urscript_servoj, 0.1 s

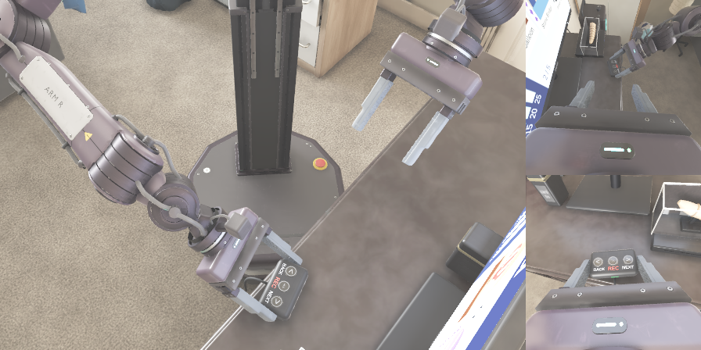R joints 51 40 -67 87 -36 -3 -125, 594 -28 938, 38 68 -62, 87 -49 0, 84. L joints -42 114 43 133 -31 -1 -73, 482 113 1141, 50 -55 -67, -74 -67 0, 69. Torso joints 801. Camera 874 -75 1672, -55 4 -84, 7 100 0
servoj([0.8879, 0.6914, -1.1779, 1.5126, -0.6335, -0.0503, -2.1866]) # right
rq_move(59) # right
servoj([-0.7304, 1.9924, 0.7539, 2.3126, -0.5332, -0.0196, -1.2719]) # left
rq_move(94) # left
set_torso([0.801])

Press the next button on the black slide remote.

servoj([0.8779, 0.6794, -1.1876, 1.4904, -0.6110, -0.0467, -2.2089]) # right
rq_move(0) # right
servoj([-0.6949, 1.9517, 0.7418, 2.3534, -0.5697, -0.0237, -1.2746]) # left
rq_move(1) # left
